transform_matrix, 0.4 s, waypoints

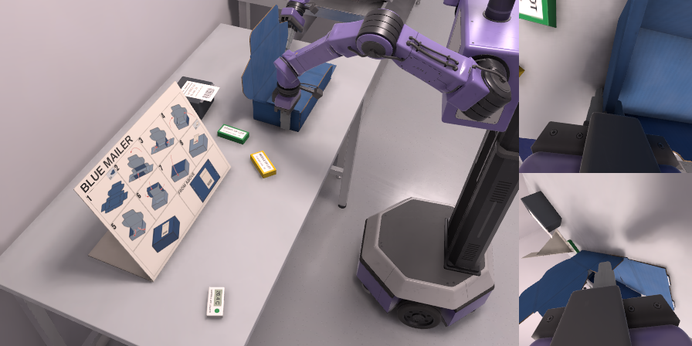R 653 -226 73, 7 80 -60, -39 -53 -75, 0. L 566 124 20, 1 0 -100, -16 -99 0, 13. Base. Camera 326 1332 1060, 18 -67 -72, -97 -26 0
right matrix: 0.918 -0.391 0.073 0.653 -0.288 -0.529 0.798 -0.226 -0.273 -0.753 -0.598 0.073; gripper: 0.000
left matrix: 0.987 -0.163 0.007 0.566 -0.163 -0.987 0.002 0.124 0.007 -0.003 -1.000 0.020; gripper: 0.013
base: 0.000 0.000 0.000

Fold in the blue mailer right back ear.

right matrix: 0.989 -0.125 0.082 0.654 -0.147 -0.708 0.691 -0.208 -0.029 -0.695 -0.718 0.056
left matrix: 0.987 -0.162 0.008 0.566 -0.162 -0.987 0.004 0.124 0.007 -0.005 -1.000 0.020; gripper: 0.004
